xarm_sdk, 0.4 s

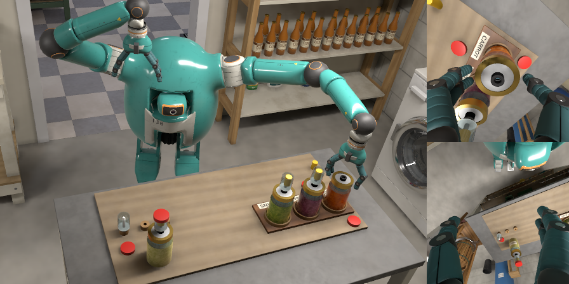R 282 -114 397, 0 0 -100, 0 100 0, 126, tips 0 -75 146, 12 74 147, -12 74 147. L 465 611 156, 1 -1 -100, 66 75 0, 85, tips 0 52 145, 12 -50 147, -12 -50 146. Base. Camera 1677 14 1259, -77 8 -63, 3 99 10
right.set_servo_cartesian([282.1, -114.4, 397.3, 179.9, 0.1, 180.0])
right.set_gripper_position(850)
right.move_thumb(0.0, -74.9, 145.6)
right.move_index(11.5, 73.6, 146.7)
right.move_middle(-11.5, 73.6, 146.7)
left.set_servo_cartesian([465.1, 611.3, 156.1, -180.0, 0.6, 138.4])
left.set_gripper_position(572)
left.move_thumb(0.0, 51.7, 145.0)
left.move_index(11.5, -50.4, 146.7)
left.move_middle(-11.5, -50.3, 146.4)
base.move(0.0, 0.0, 0.0)

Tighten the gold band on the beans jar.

right.set_servo_cartesian([282.3, -114.4, 397.2, 179.9, 0.1, 180.0])
left.set_servo_cartesian([465.2, 611.2, 155.1, -180.0, 0.6, 137.8])
left.set_gripper_position(358)
left.move_thumb(0.0, 40.5, 145.2)
left.move_index(11.5, -37.5, 146.8)
left.move_middle(-11.5, -35.5, 146.4)
base.move(0.0, -0.1, 0.0)
